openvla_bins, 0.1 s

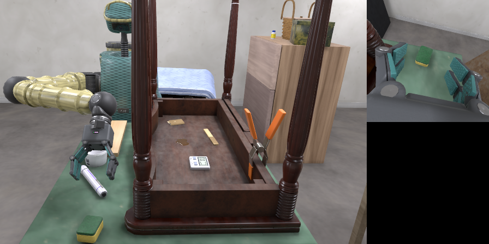R -255 146 842, 0 87 -50, -100 1 1, 87. Camera 1457, 4 -93 -36

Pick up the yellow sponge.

131 136 120 129 133 133 198
